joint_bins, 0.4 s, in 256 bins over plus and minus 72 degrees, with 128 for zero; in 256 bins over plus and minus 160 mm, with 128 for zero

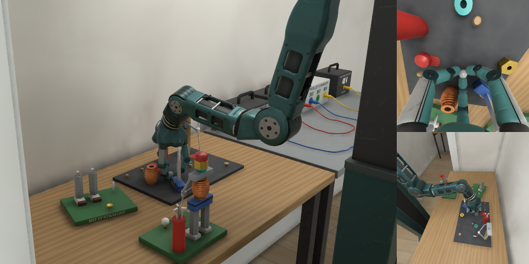R joints -7 5 94 -16 -62 -156, 475 19 26, -1 0 -100, -96 26 1, 14, tips 0 -15 152, 14 8 152, -13 8 152. Torso joints 753. Camera -384 936 606, 60 -72 -34, -77 -64 2

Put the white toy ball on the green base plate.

128 128 129 128 127 128 0 128 128 128 127 128 128 128 128 128 128
